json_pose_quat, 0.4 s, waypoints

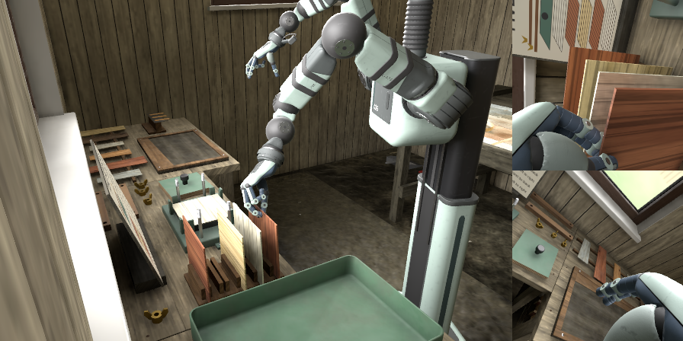R 437 -353 361, 0 0 -100, 100 0 0, 81, tips 13 -11 103, 20 89 104, 5 90 105, -9 34 56. L 506 280 157, -20 47 -86, -93 -35 2, 0, tips 13 -36 104, 19 -45 105, 7 -45 105, -9 -34 53. Base. Camera 569 1078 611, -6 -92 -40, -100 8 -3
{"right": {"position": [0.437, -0.353, 0.361], "rotation": [0.001, -0.707, -0.707, 0.001], "gripper": 0.081, "thumb": [0.013, -0.011, 0.103], "index": [0.020, 0.089, 0.104], "middle": [0.005, 0.090, 0.105], "ring": [-0.009, 0.034, 0.056]}, "left": {"position": [0.506, 0.280, 0.157], "rotation": [0.139, -0.792, 0.551, 0.222], "gripper": 0.000, "thumb": [0.013, -0.036, 0.104], "index": [0.019, -0.045, 0.105], "middle": [0.007, -0.045, 0.105], "ring": [-0.009, -0.034, 0.053]}, "base": [0.000, 0.000, 0.000]}

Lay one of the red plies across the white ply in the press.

{"right": {"rotation": [0.000, -0.707, -0.707, 0.000], "thumb": [0.013, -0.010, 0.103]}, "left": {"position": [0.508, 0.280, 0.223], "thumb": [0.019, -0.071, 0.081], "index": [0.015, -0.025, 0.095], "middle": [0.003, -0.027, 0.094], "ring": [-0.009, -0.034, 0.051]}}
